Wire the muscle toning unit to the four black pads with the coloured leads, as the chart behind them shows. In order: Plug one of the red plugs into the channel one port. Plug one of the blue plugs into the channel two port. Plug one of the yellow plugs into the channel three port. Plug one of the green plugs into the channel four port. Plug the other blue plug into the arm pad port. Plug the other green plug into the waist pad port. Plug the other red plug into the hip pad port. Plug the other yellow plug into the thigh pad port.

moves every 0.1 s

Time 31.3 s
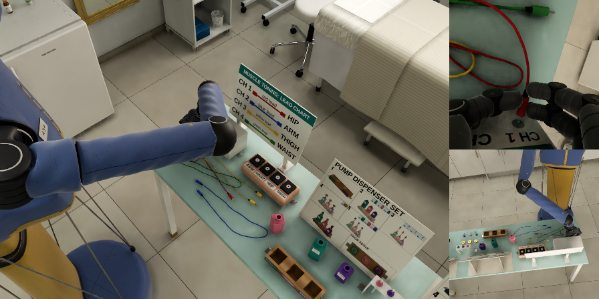C553 R464867557470594517423466555003t500486659i515512660m485512661e495733446

R503499504
R503500504
hold
hold
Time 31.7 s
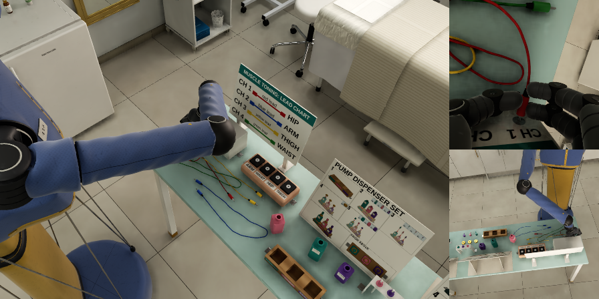C553 R465867558470594518424466554003t500487658i515512660m485512661e495733447

R501499502t500505497i500495497m500494497
hold
Rt500506497i500494497m500493497
hold
Rt500507496m500492496
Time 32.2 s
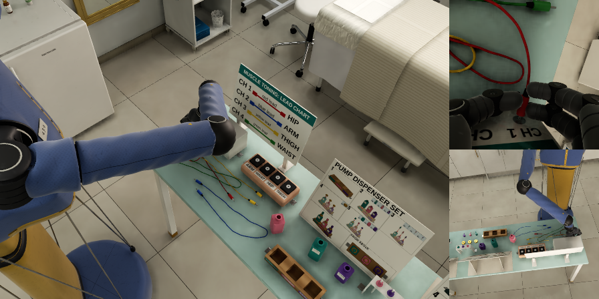C553 R465867558471594518424466555003t500487658i515512661m485512661e495733447

hold
Rt500508496i500493496
R501498501499499501500
R502497501498499502500t500509495i500492495m500491495
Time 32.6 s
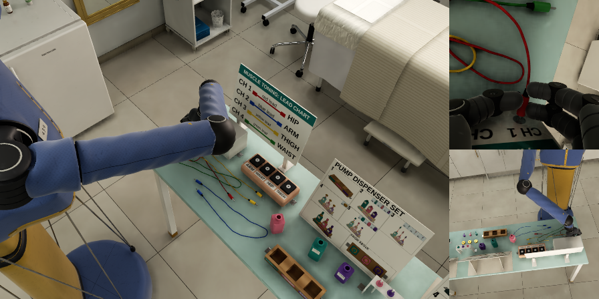C553 R465867558469594517424465554003t500487658i515512660m485512661e495733447

R502498502
R503498503
R504498504
R505498504t500510494i500491495m500489494
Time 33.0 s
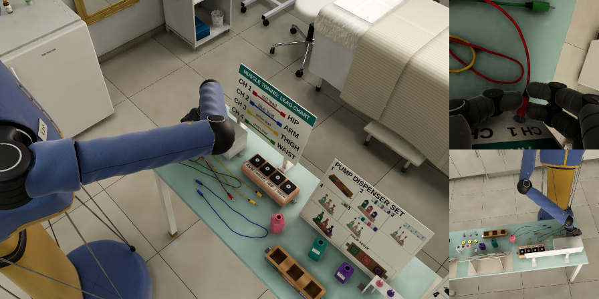C553 R465867558469594517424465555003t500487658i515512660m485512661e494733447

R506498505
R506498506t500511493i500490494
R507498507
R508498507
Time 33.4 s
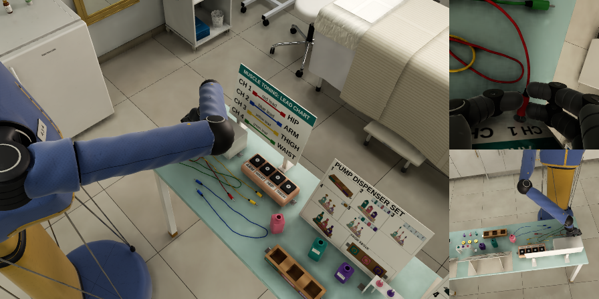C553 R465867558470594518425465556002t500487658i515512660m485512661e494733447

Rt500512492i500489493m500488493
R508498507
hold
Rt500514492i500487493m500487493
R507497506
R504497502t500509494i500491495m500491495e497494509
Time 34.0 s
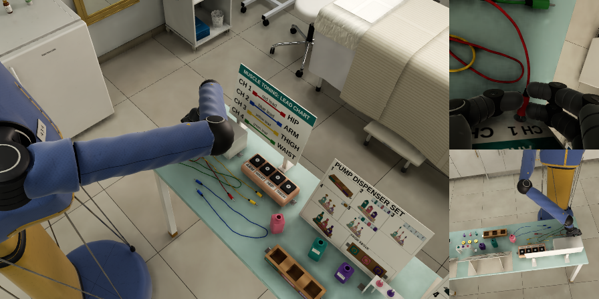C553 R465867558470594518425466556002t500488658i515512661m485512661e494734447

R500496498t500501498i500498498m500498498e500492505
R499497497t500495500i500504499m500503499e499496505
R499497497t500495501i500505500m500504499
R498497497500500500500t500495501m500504499
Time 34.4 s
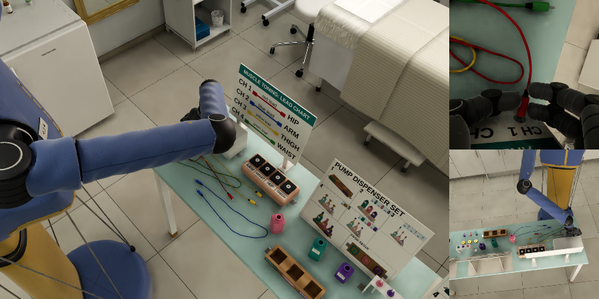C553 R465866558470594517424465555008t500484658i515515660m485515660e495732447

R498498498502502498500t500496501m500502500
R497499499503503497500
R497500499503504497500t500500499
Rt500501500
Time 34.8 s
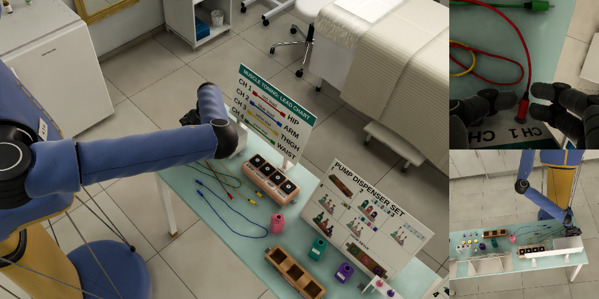C553 R465866557474594522426466558014t500481659i515517660m485517660e497733442

R498499500501501500500
hold
hold
R499499503
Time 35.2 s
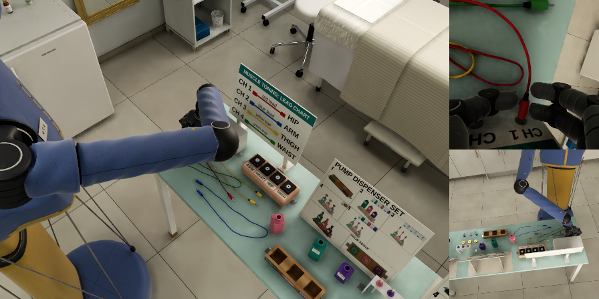C553 R464866557474594523426466558013t500482659i515517660m485517660e497733441

R500500505
hold
R499500501
hold
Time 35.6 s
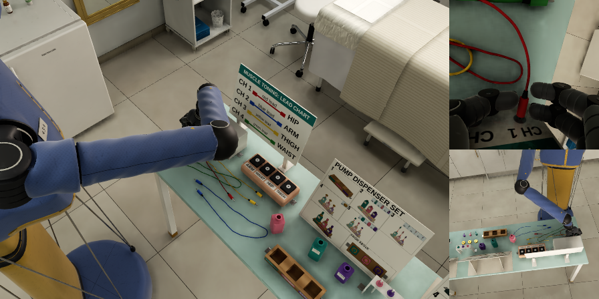C553 R465867558474594523426466558013t500482659i515517660m485517660e496734442

hold
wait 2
Rt500505500i500495500m500495500
hold
Rt500505500i500495500m500495500
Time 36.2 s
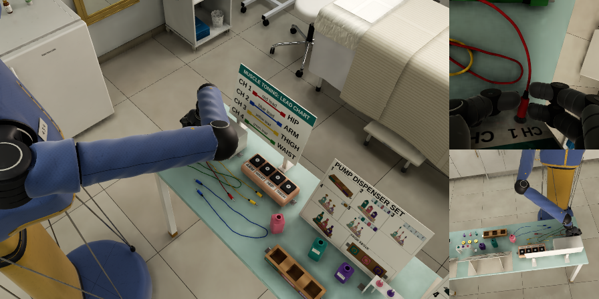C553 R465867558474594523426466558007t500485659i515514660m485514660e496734442

Rt500499500i500495500m500501500
Ri500494499
Rt500504497i500496497m500496498
Rt500511493i500492494m500490495
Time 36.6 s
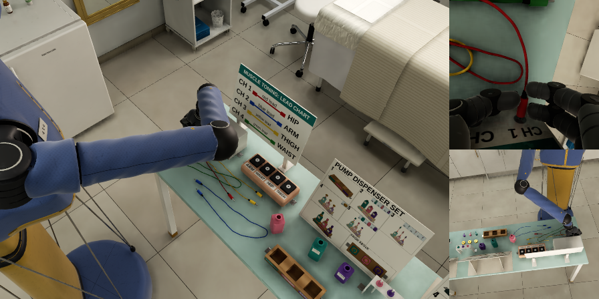C553 R465867558474594523426466558006t500484659i515511661m485514660e496734442

Rt500514491i500490493m500488494
Rt500513493
hold
Rt500512493
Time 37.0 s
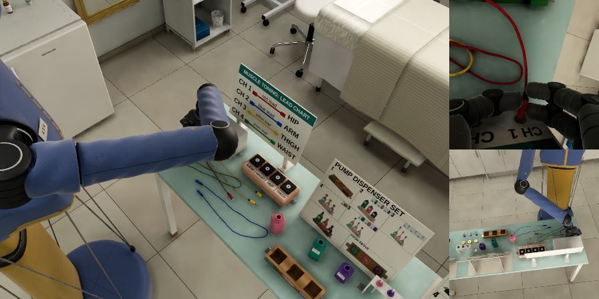C553 R465867558474594523426466558002t500487658i515511660m485512660e496734442

Rt500513493i500489494m500489494
R499499501m500488494
Rt500513492
Rt500514491i500488493m500487493
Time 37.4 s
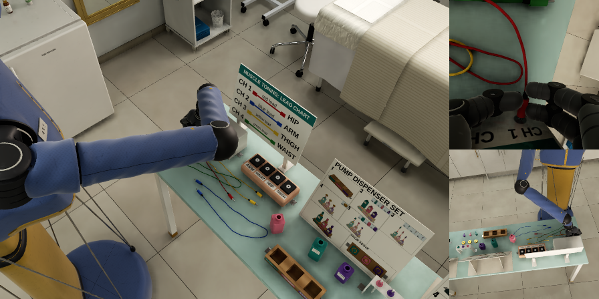C553 R465867558474594523426466558002t500487658i515511660m485512660e496734442

Rt500516490i500486492m500485492
Rt500517490
hold
Ri500485492
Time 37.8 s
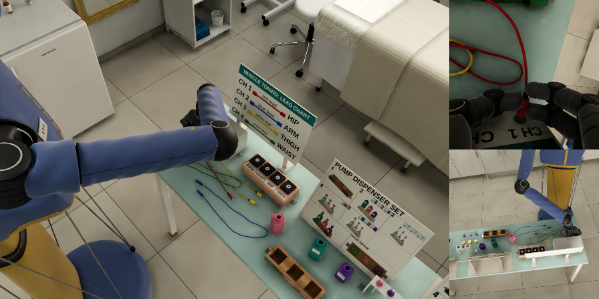C553 R465867558474594523426466558001t500488658i515511660m485512660e496734442

R500499501
R500499501499499500500
R501498502
hold
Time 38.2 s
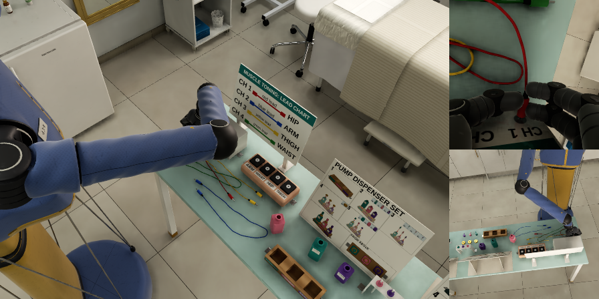C553 R465867558474594522426466558001t500488658i515511660m485512660e496733443

R502499503
R503499504
R504498505
R505498505
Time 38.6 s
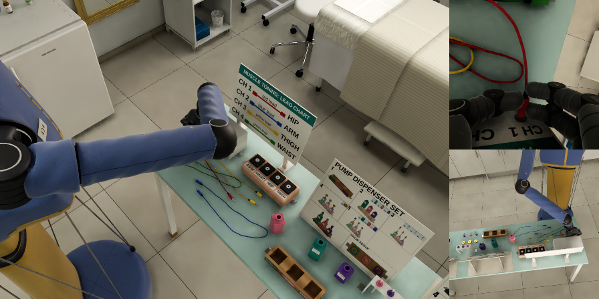C553 R465867558474594522426466558001t500488658i515511661m485512660e496734444

R505499506
R505499506
hold
hold
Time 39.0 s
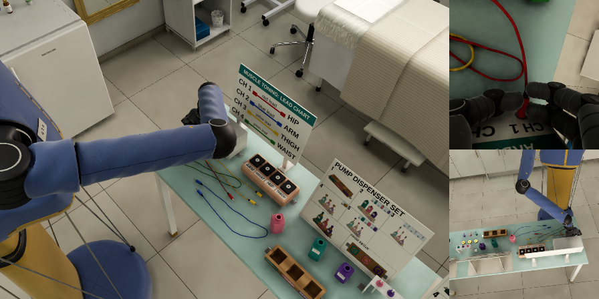C553 R466867559474594522426466558001t500488658i515511661m485513660e495734444

R501498502
R499498500
R498498499
R497498498
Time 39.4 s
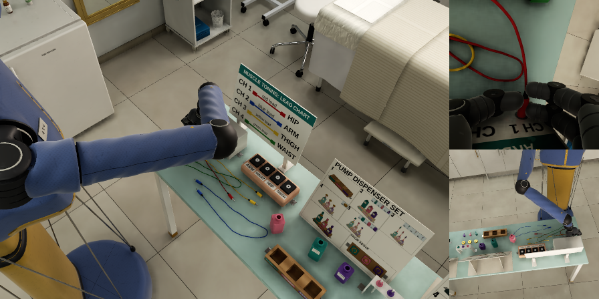C553 R466867559474594522426466558001t500488658i515511660m485512661e496734444

Rt500517489i500485491m500484491
hold
hold
R498499500
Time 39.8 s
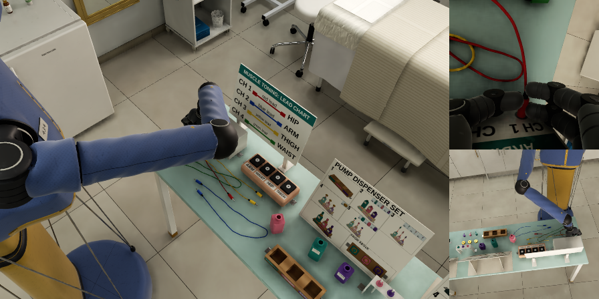C553 R466867559474594522426466558001t500488658i515511660m485512661e496733443

hold
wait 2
Rt500516489m500485491
R498499499t500508494i500494495m500492495
R498499498t500496500i500505499m500503498
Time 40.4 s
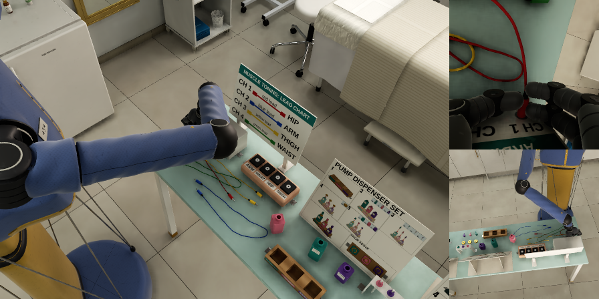C553 R466867559474594522426466558002t500488658i515511660m485513661e496733444

Rt500490502i500510500m500508500
Rt500489502i500510500m500509499
R498499500t500492500m500507500
Rt500498499i500502500m500502500
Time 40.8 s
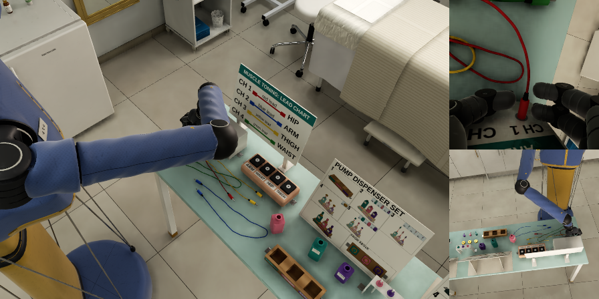C553 R466867558474594522426466558021t500477659i515521660m485521660e496733443

hold
Rt500501500
hold
R499496498
R499490495
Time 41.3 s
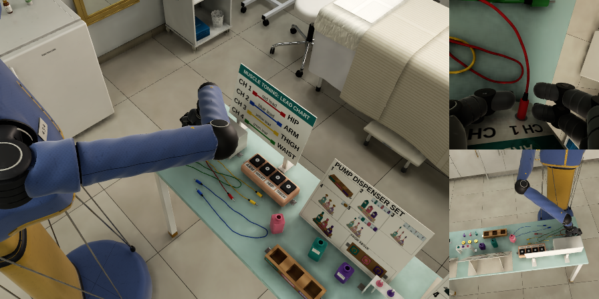C553 R466866557474594522426466558021t500477658i515521660m485521660e496733443

R499484492500499500500
R498482490500495499500
R499483486500490497500
R502485479501485495500
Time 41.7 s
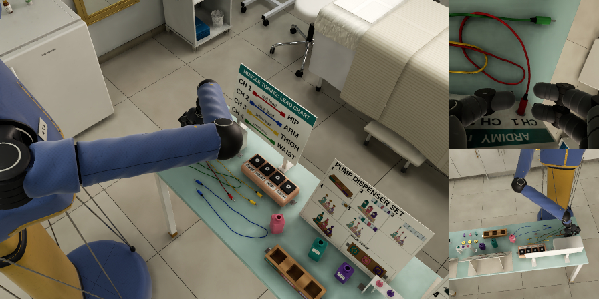C553 R466859552475595520419468549021t500478658i515521660m485521660e499728439

R506487473501480494500
R508490465501476494500e509471491
R510493461501473493500
R511497458500472493500
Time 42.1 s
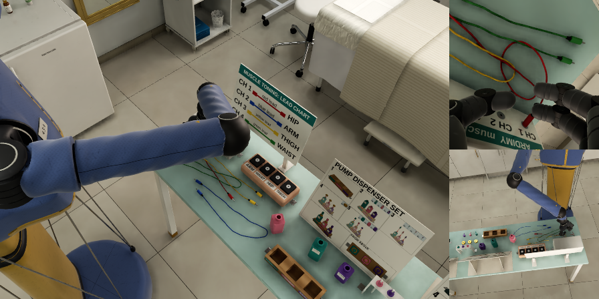C553 R470855536479597514404476516021t500478658i515521660m485521660e504715433

R511500457500472494500
R512501456500471495500e506477490
R512503456499471495500e504477492
R510504458499471495500e503482495
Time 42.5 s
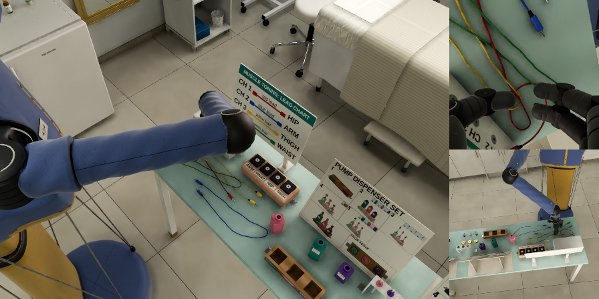C553 R476857517482598506405484474021t500478658i515521660m485521660e507705428

R510506459499471496500e504494486
R509509459499471496500e505505480
R508511460498471497500e504511481
R506512463498471497500e503513485
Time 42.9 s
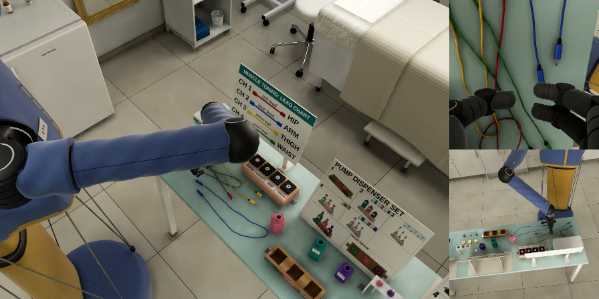C553 R480861499486599498424488436021t500478658i515521660m485521660e509704420

R503514470498473498500e502516488
R499515478498477498500e500514496
R495514486498481499500e498518501
R492513494498486499500e497525501
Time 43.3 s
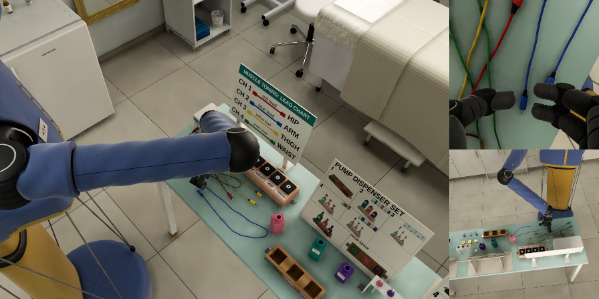C553 R480867490489599492449487415021t500478658i515521660m485521660e509710417

R492512499499492499500e497526499
Re498515499
R498500500
hold
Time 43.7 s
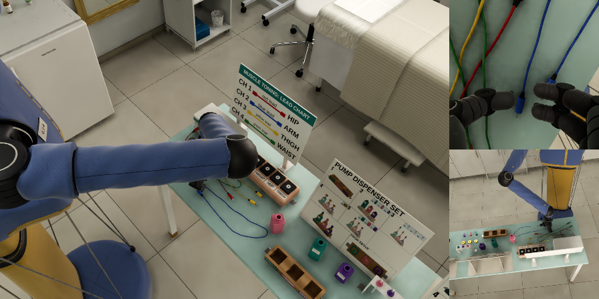C553 R479870490490599491453487413021t500478658i515521660m485521660e508717416

hold
R498499502
R498501502499501500500t500506497i500495498m500495498
R497503502t500501500i500499500m500499500
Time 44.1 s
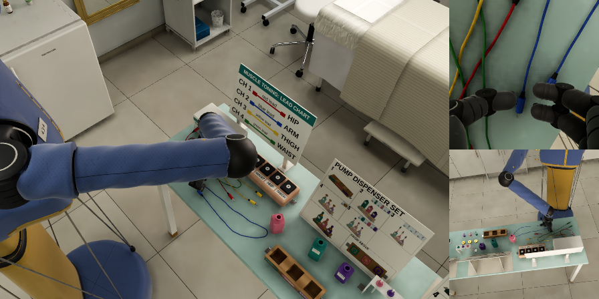C553 R479871491490599491452487413016t500480657i515519659m485519659e508717417

R497504503500502500500t500506497i500495498m500495498
R497504503t500500502i500499501m500499501
R497503502500501499500t500502499i500497499m500497499
R496503502t500507497i500493498m500493498
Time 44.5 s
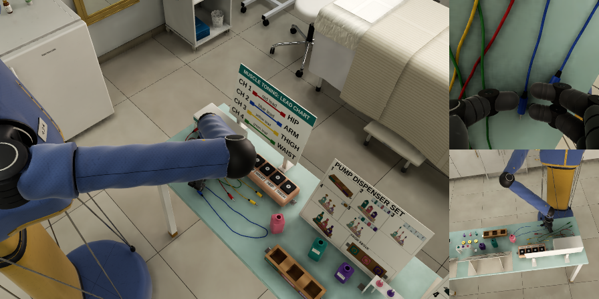C553 R478873492490599491450487414011t500483657i515516659m485516659e508719418

R496503502t500501500i500499500m500499500
R496502501t500498503i500502502m500502502
R496502501
R496502501
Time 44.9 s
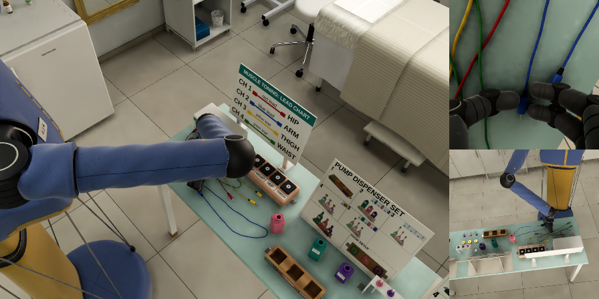C553 R476874492490599491450487414011t500482659i515516660m485516660e507720418

R498501502500501500500t500499500
R501499503500502500500
R502499504501503499500
R502499505502503498500
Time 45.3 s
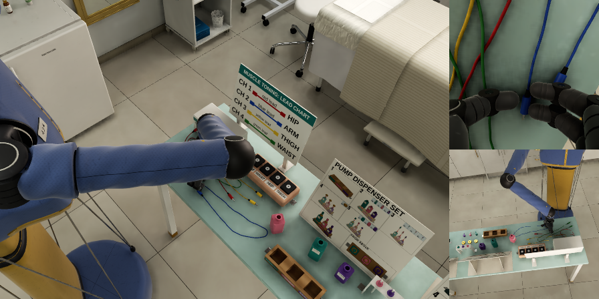C553 R477875493491599492447488416012t500482659i515517660m485517660e507721418

R502499504503502498500
R503499504503503497500
R503499504504503496500
R502500504505502495500
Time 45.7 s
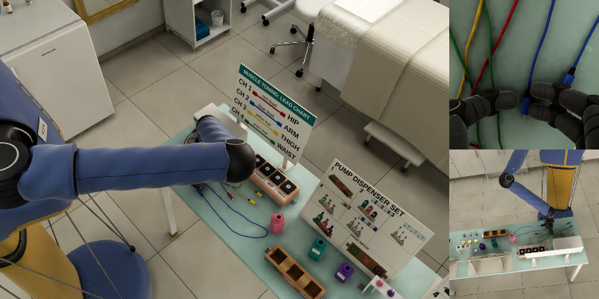C553 R479875495495600498444495418012t500482659i515517660m485517660e508722416

R501501503505502496500
R499502501
R498502500501501499500
hold
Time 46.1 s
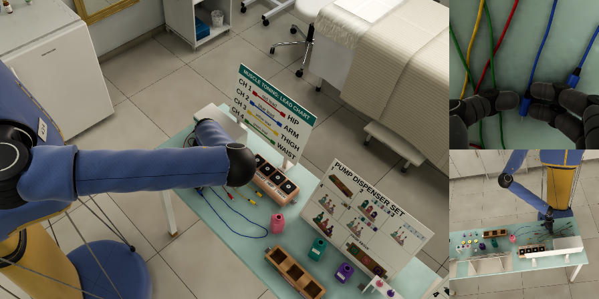C553 R479876496498600501442500418012t500482659i515517660m485517660e508723413

hold
hold
hold
Rt500502500i500498500m500498500
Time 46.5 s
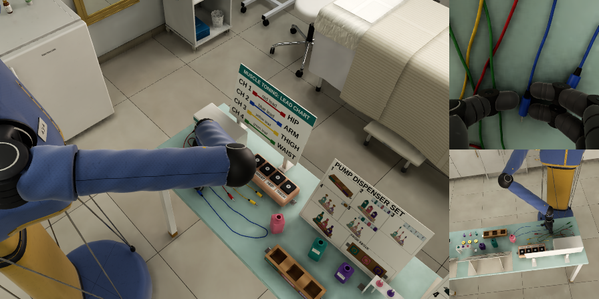C553 R479876496498600501442500418012t500482659i515517660m485517660e508723413

R499499499t500505500i500495500m500495500
R499499497500501500500t500505500m500495500
Rt500504500i500495500m500495500
R499500499500501500500t500500499i500499499m500499499
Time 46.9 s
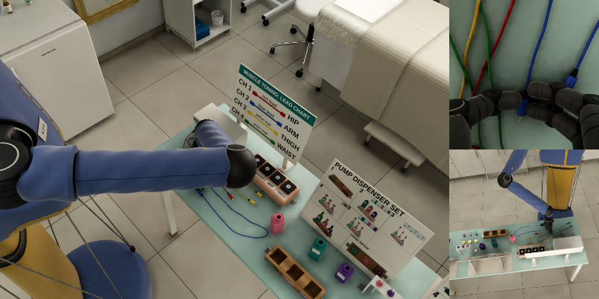C553 R479876495498600501441500419005t500485659i515513661m485513661e508723412

Rt500507495i500493496m500493496
Rt500514491i500488493m500488493
Rt500518489i500485492m500485491
hold
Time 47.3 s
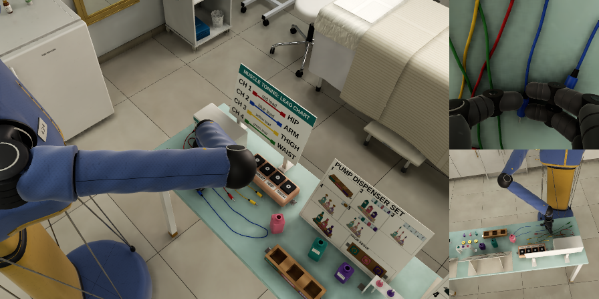C553 R479876495498600501441500419002t500487658i515511659m485512660e508723412

Rm500485492
hold
R498494501
R498486501i500486492
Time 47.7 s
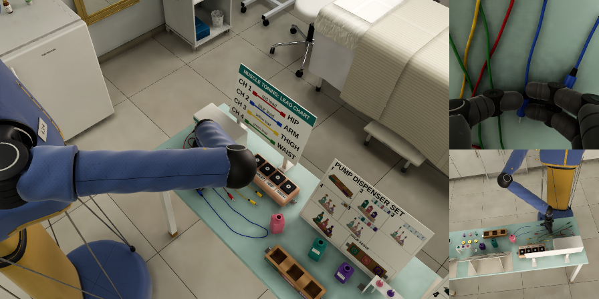C553 R479875495498600501441500419001t500487658i515511659m485512660e508723412

R499480501500503500500
R498478502501507501500
R496477507502512502500
R494476511502516503500
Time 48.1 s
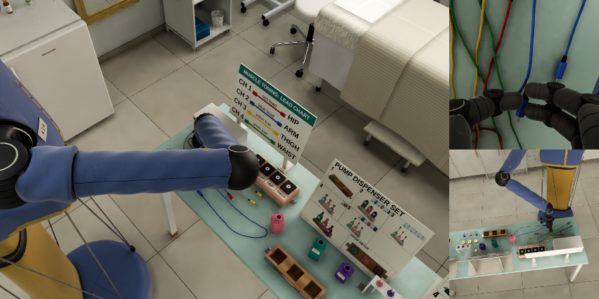C553 R478865497497600504431501428001t500487658i515509659m485511660e509719408

R491477516501521504500
R488480521502525505500t500517489i500488494m500485492
R487483525502527506500e499508501
R487487528502527506500e498511504
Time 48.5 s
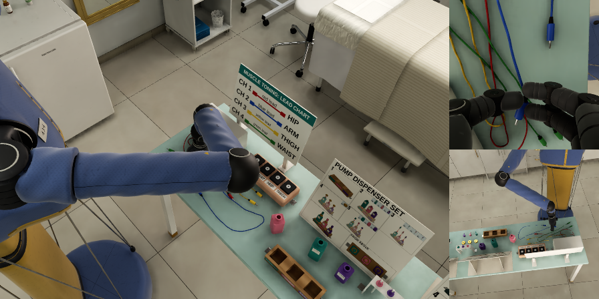C553 R474858506491599509409496458000t500488659i515506659m485511660e509720407

R487492530502527506500t500518488i500488493m500483491e497515504
R487496531502528507500e495521505
R489501531501528508500e494523507
R490505531501527508500
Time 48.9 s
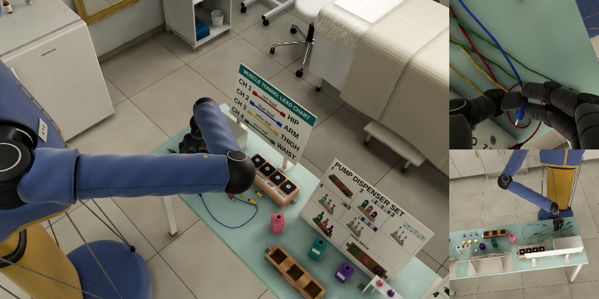C553 R469857519486598515401486498000t500488659i515506659m485511660e508728411

R491508531501526508500
R492511532500527509500
R495513531500526509500
R498514529500523508500
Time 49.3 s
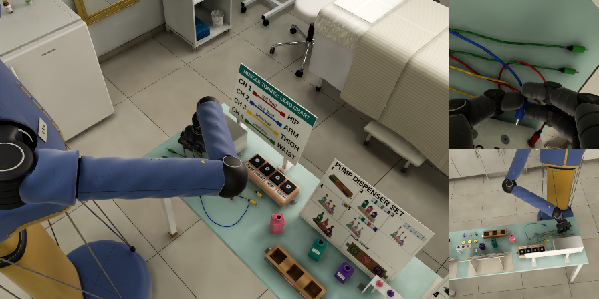C553 R466863533480596521411473536000t500488659i515506659m485511661e503740415

R501513525500520507500
R504510522500517506500e492516509
R508506517500512504500
R510502514500507502500
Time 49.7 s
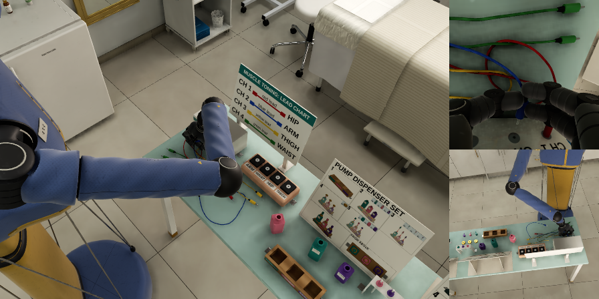C553 R469867541477594525423467555000t500488659i515506659m485511661e500747419

R508500510
hold
hold
hold
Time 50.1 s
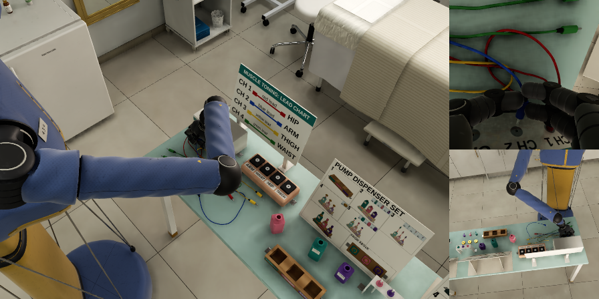C553 R471867543477594525424467556000t500488659i515505659m485511661e499748421

hold
hold
hold
R499499501
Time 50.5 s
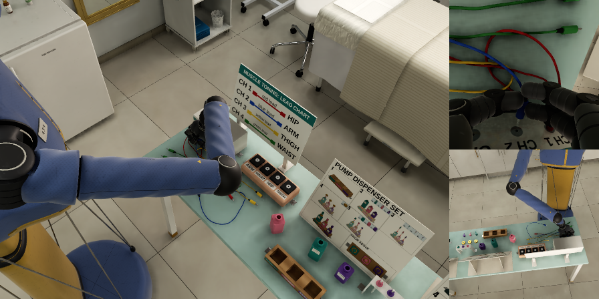C553 R471867543477594525424467556000t500488659i515505659m485512661e499748421

R500500503501501498500
R502501504503501497500
R502501504503501497500
R502500504503500497500t500519487i500489493m500482490
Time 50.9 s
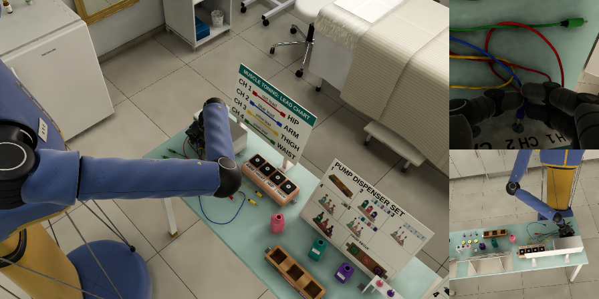C553 R472868545481594529423467555000t500488659i515505659m485512661e499748419

R501499504
R502499504
R503499505
R499499501
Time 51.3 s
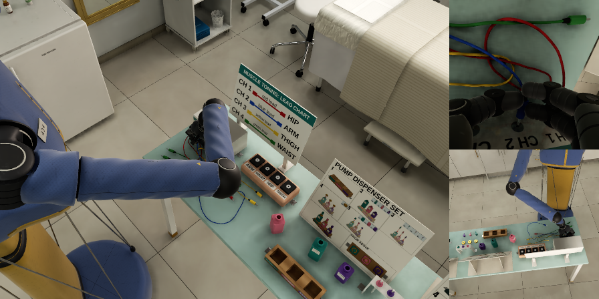C553 R472868545481594530423467555000t500488660i515506660m485512661e499749419

hold
hold
R499499501
hold
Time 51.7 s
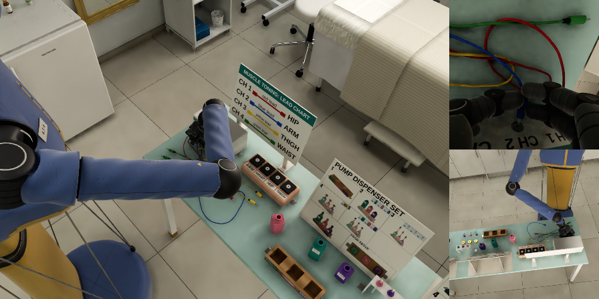C553 R472868545482594530423467555000t500488660i515506659m485512661e499749419

hold
hold
hold
R498499500
R497498499
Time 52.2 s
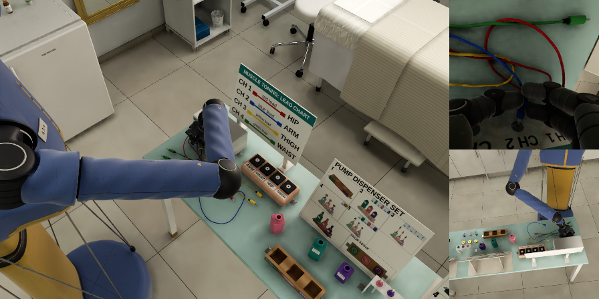C553 R472868545482594530423467555000t500488660i515505659m485512661e499749419

R496499498
R496499498
hold
hold
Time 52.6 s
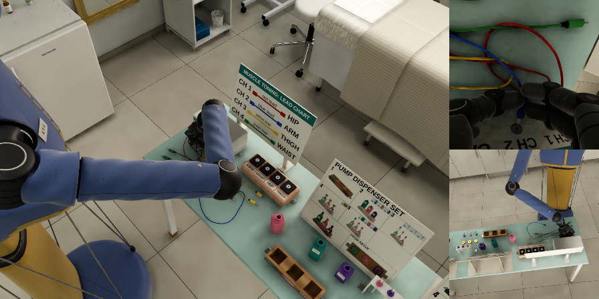C553 R471868544482594530423467555000t500488660i515505659m485512661e499749418

hold
hold
hold
R499498500500501500500
